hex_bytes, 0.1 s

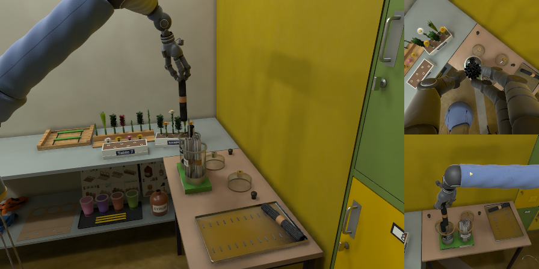R -115 307 1422, 21 95 22, 73 0 -68, 18, tips 0 -23 176, 15 27 179, -15 9 174. Base. Camera 1603, -1 39 92, 100 2 0

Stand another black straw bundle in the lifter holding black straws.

7B78018E8800800800FA9800800800800800800800800800800800800
